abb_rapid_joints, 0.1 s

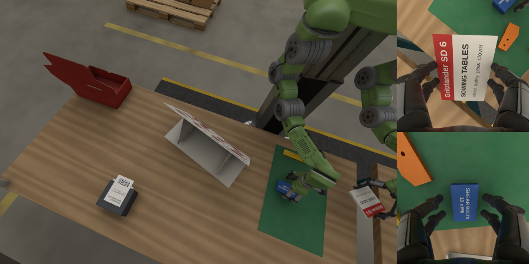R joints -19 -14 71 49 50 -135 84, 488 -70 834, -1 0 -100, 96 -27 0, 73, tips 18 -44 147, 18 45 147, -18 44 146, -18 -44 147. L joints 13 -30 87 62 72 -138 74, 498 208 936, 23 -26 -94, -88 -46 -9, 100, tips 18 60 147, 18 -56 146, -18 -56 147, -18 60 147. Torso joints 675. Base. Camera 741 -490 1716, -45 -5 -89, -20 98 4
T_ROB_R: MoveAbsJ [-18.5,-14.1,71.2,49.1,49.8,-135.0,84.2], vmax, fine, tool0;
T_ROB_R: g_MoveTo 72.8;
T_ROB_R: Set_thumb [18.4,-44.2,146.9];
T_ROB_R: Set_index [18.4,44.6,146.6];
T_ROB_R: Set_middle [-18.4,44.3,146.5];
T_ROB_R: Set_ring [-18.4,-44.0,146.6];
T_ROB_L: MoveAbsJ [13.2,-29.8,87.0,61.9,71.8,-138.0,73.8], vmax, fine, tool0;
T_ROB_L: g_MoveTo 100.0;
T_ROB_L: Set_thumb [18.4,60.1,146.9];
T_ROB_L: Set_index [18.4,-55.9,146.4];
T_ROB_L: Set_middle [-18.4,-56.0,146.5];
T_ROB_L: Set_ring [-18.4,59.8,146.5];
Set_torso [674.8];
Set_base [0.0,0.0,0.0];

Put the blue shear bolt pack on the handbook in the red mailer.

T_ROB_R: MoveAbsJ [-18.6,-13.9,68.2,50.1,47.5,-131.5,82.0], vmax, fine, tool0;
T_ROB_R: g_MoveTo 73.0;
T_ROB_R: Set_thumb [18.4,-44.1,146.9];
T_ROB_R: Set_index [18.4,44.1,146.9];
T_ROB_R: Set_middle [-18.4,44.6,146.5];
T_ROB_R: Set_ring [-18.4,-44.3,146.6];
T_ROB_L: MoveAbsJ [13.2,-29.8,87.1,61.9,71.8,-138.1,73.9], vmax, fine, tool0;
T_ROB_L: g_MoveTo 85.2;
T_ROB_L: Set_thumb [18.4,50.4,147.9];
T_ROB_L: Set_index [18.4,-39.3,147.3];
T_ROB_L: Set_middle [-18.4,-39.3,147.2];
T_ROB_L: Set_ring [-18.4,43.1,147.5];
Set_base [-0.1,0.0,0.0];
